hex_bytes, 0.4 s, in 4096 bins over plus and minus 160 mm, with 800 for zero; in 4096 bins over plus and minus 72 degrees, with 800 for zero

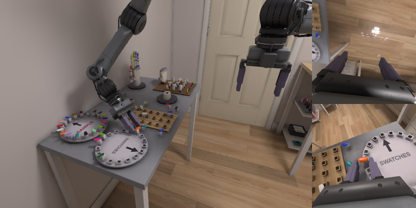R -99 434 605, 57 70 -42, -59 0 -81, 32. L 308 212 488, 0 100 0, 92 0 -40, 94. Base. Camera 477, -1 47 88, 100 2 0

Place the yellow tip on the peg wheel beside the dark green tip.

86380079D800800800AA8800800800800800800000800800800
